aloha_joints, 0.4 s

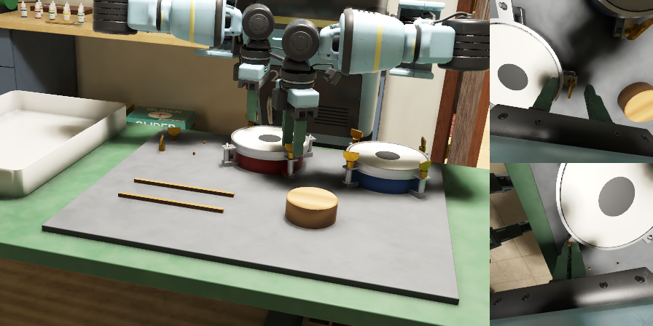R joints 129 30 -88 136 -80 89 -165, 315 -93 87, 0 -1 -100, 100 2 0, 3. L joints 130 18 -93 100 -81 88 -157, 470 30 85, -1 0 -100, 85 53 0, 47. Torso joints 359. Base. Camera 1582 205 489, -90 -22 -37, -25 97 5
[2.261, 0.319, -1.629, 1.742, -1.420, 1.543, -2.742, 0.42, 2.257, 0.532, -1.540, 2.382, -1.399, 1.556, -2.884, 0.03, 0.359, 0.000, 0.000, 0.000]

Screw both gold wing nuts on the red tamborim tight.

[2.290, 0.319, -1.668, 1.744, -1.394, 1.505, -1.901, 0.42, 2.316, 0.527, -1.605, 2.381, -1.387, 1.500, -2.036, 0.00, 0.361, 0.000, 0.000, 0.000]
